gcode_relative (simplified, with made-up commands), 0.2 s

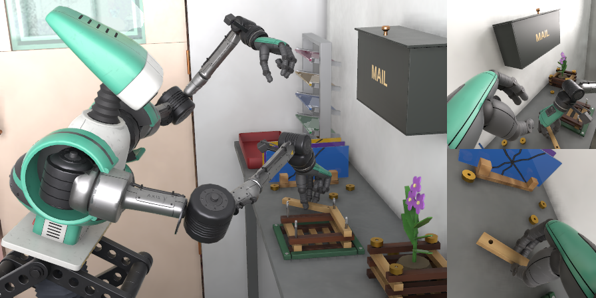R 603 177 31, 0 0 -100, 49 87 0, 14, tips 15 31 124, 24 60 125, 7 61 125, -10 41 57, -22 41 52. L 522 315 352, 8 -57 -82, -86 37 -35, 32, tips 15 -23 125, 24 -70 126, 6 -70 126, -10 -40 66, -21 -39 60. Base. Camera 552 -1305 641, -11 95 -29, 99 10 -4

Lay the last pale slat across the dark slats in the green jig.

T1 G91 G1 X-0.6 Y-4.3 Z39.4 A0.0 B0.0 C-4.4 S0.2
T1 M100 (ring) 0.1 1.0 -0.9
T1 M100 (little) -0.3 0.9 -0.6
